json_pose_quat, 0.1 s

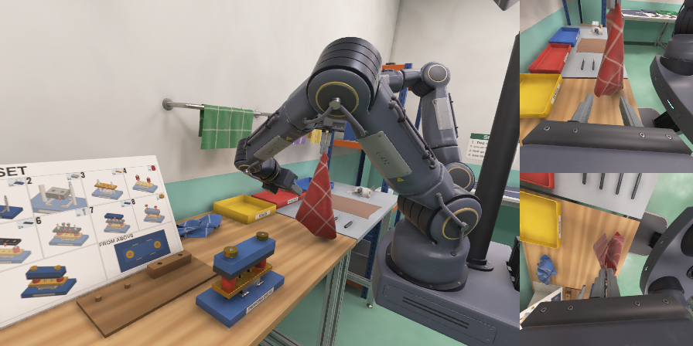R 417 -36 313, -3 16 -99, -94 -33 -2, 2. L 434 134 200, -7 -86 -50, -100 9 -1, 49. Base. Camera 44 832 406, 58 -79 -20, -79 -60 9
{"right": {"position": [0.417, -0.036, 0.313], "rotation": [0.057, -0.812, 0.577, 0.061], "gripper": 0.002}, "left": {"position": [0.434, 0.134, 0.200], "rotation": [0.364, 0.582, -0.643, 0.340], "gripper": 0.049}, "base": [0.000, 0.000, 0.000]}

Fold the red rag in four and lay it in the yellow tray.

{"right": {"position": [0.420, -0.035, 0.315], "rotation": [0.063, -0.766, 0.636, 0.068], "gripper": 0.000}, "left": {"position": [0.428, 0.135, 0.202], "rotation": [0.379, 0.588, -0.613, 0.367]}}
